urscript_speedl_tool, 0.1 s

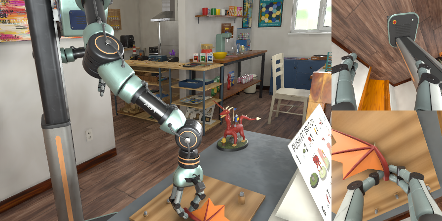R 46 504 658, -4 100 -2, -91 -4 -41, 8, tips 0 -14 145, 12 11 146, -12 11 146. L -365 317 1444, -21 97 -10, 25 -5 -97, 126, tips 0 75 145, 12 -74 147, -12 -74 147. Base. Camera 1323, -1 29 96, 100 3 0

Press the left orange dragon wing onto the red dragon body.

speedl(in_tool([0.007, 0.005, -0.032, 0.00, 0.00, 0.00]), a=5) # right
rq_move(255) # right
set_thumb([0.000, 0.000, 0.000]) # right
set_index([0.000, 0.000, 0.000]) # right
set_middle([0.000, 0.000, 0.000]) # right
speedl(in_tool([0.000, 0.000, 0.000, 0.00, 0.00, 0.00]), a=5) # left
rq_move(0) # left
set_thumb([0.000, 0.000, 0.000]) # left
set_index([0.000, 0.000, 0.000]) # left
set_middle([0.000, 0.000, 0.000]) # left
set_base([0.000, 0.000, 0.00])
